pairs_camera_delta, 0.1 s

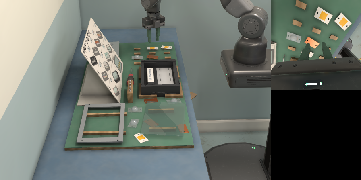R 95 -267 2163, 3 87 49, 90 -24 37, 34. Base. Camera 932, -3 -87 -49

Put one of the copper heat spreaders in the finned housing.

position x=-3 y=+19 z=-5 rotation rx=-0.7 ry=-18.3 rz=-10.3 grip=+11 | base forward=+0 left=+0 turn_left=+0.0
